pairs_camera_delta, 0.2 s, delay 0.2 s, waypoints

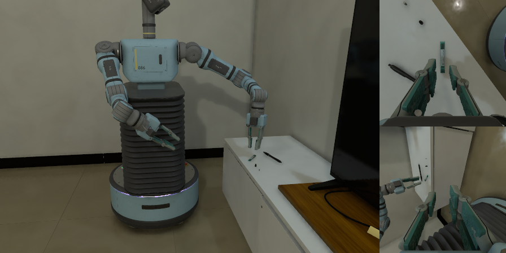R -67 58 1149, 74 48 47, -58 81 9, 26. L 302 86 1378, -6 98 19, -85 -15 51, 25. Camera 963, 0 -96 -28

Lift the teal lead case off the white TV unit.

R: position x=+0 y=+0 z=+0 | L: position x=-5 y=+47 z=+8 rotation rx=+0.1 ry=-0.9 rz=-0.1
